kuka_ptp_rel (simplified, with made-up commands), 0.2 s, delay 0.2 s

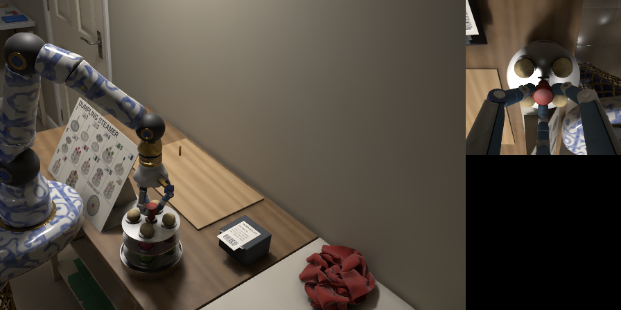R joints 57 8 12 118 -2 54 166, 317 -262 1056, 0 0 -100, -87 50 0, 30, tips 0 -23 147, 20 12 146, -20 11 146. Torso joints 576. Base. Camera -189 -1107 1861, 58 62 -53, 76 -64 9

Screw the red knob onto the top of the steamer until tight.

PTP_REL {A1 5.78, A2 0.26, A3 6.25, A4 0.07, A5 -1.12, A6 -0.02, A7 -22.63}
GRIP(37.3)
SET_thumb({thumb_x 0.0, thumb_y -2.4, thumb_z 0.3})
SET_index({index_x 2.9, index_y 1.4, index_z 0.3})
SET_middle({middle_x -2.0, middle_y 1.6, middle_z 0.1})
